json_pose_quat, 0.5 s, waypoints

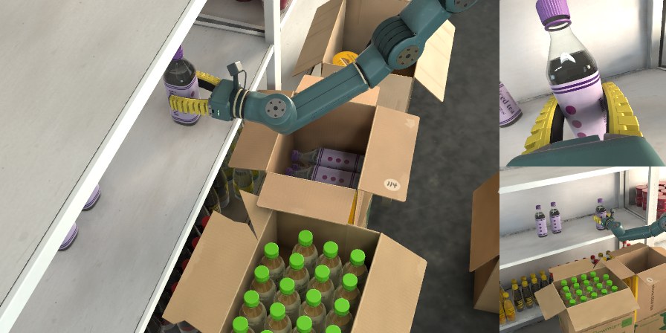R 496 280 1071, 100 3 -1, 3 -100 0, 61. Base. Camera -78 1123 2057, 27 -55 -79, -92 -39 -5
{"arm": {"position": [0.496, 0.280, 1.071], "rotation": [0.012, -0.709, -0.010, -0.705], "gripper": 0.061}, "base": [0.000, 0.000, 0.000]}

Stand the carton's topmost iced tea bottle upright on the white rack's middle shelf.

{"arm": {"position": [0.496, 0.280, 1.067], "rotation": [0.010, -0.711, -0.012, -0.703], "gripper": 0.091}}
